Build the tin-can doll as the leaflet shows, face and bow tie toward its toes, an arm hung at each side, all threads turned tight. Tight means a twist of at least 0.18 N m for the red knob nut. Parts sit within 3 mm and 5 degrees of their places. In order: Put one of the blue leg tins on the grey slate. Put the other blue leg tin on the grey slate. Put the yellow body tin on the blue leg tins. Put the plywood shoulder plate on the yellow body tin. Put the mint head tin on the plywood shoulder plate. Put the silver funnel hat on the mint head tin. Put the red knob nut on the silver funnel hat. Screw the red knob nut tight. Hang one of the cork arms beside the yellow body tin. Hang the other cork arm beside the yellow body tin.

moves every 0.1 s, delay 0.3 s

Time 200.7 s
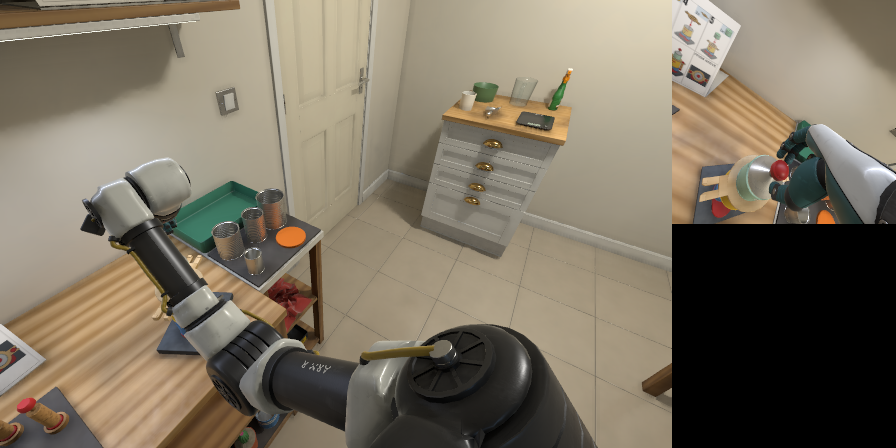C540 R410611363501600500411501545033t515523625i524571625m506570625r490540565l479539559e473606303 E449539

R501498499499447500500
R500498498499451500500
R501498498499458500500
R501497498499467501500
R501497499500474501500
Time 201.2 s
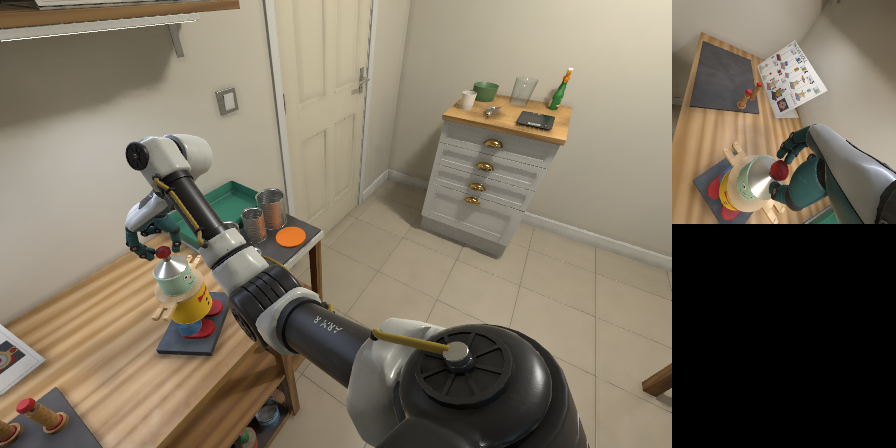C540 R410611363501600500411501454033t515523625i524571625m506571625r490540566l479539560e474591319 E449539

R501497498500478500500
R500498498500486500500
hold
R501498498
hold
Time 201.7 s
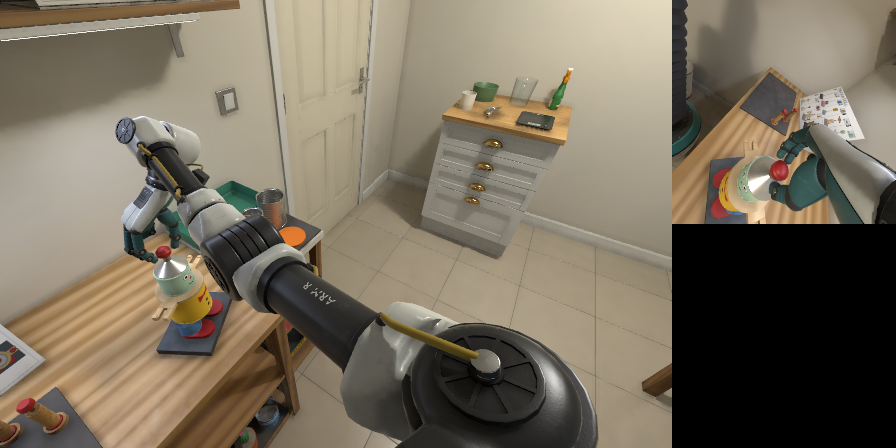C540 R410611363500600499440500420033t515523625i524571625m506571625r490540566l479539560e469571322 E449539

hold
hold
Rt500506500i500496500m500495500
hold
Rm500495500
Rt500500499i500496500m500495500
